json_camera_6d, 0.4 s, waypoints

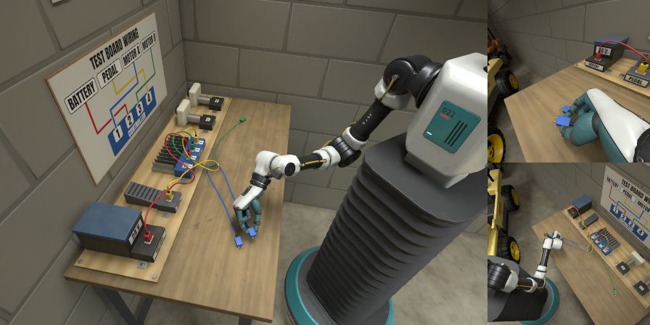R 22 213 865, 18 98 10, -94 20 -28, 6, tips 15 31 124, 16 61 125, 6 45 63, -10 42 56, -22 42 51. Base. Camera 782, 6 -73 -68
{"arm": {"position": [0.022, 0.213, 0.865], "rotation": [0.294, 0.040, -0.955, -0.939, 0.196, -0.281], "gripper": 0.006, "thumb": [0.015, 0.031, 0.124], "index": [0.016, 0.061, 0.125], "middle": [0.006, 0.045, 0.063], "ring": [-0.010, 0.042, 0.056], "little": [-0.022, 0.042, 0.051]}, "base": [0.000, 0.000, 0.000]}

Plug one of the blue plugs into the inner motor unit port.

{"arm": {"position": [0.024, 0.152, 0.805], "rotation": [0.317, 0.025, -0.948, -0.933, 0.186, -0.307], "gripper": 0.000, "thumb": [0.017, 0.048, 0.120], "index": [0.018, 0.045, 0.120], "middle": [0.006, 0.045, 0.062], "ring": [-0.010, 0.044, 0.056], "little": [-0.022, 0.042, 0.051]}, "base": [0.000, 0.000, 0.000]}
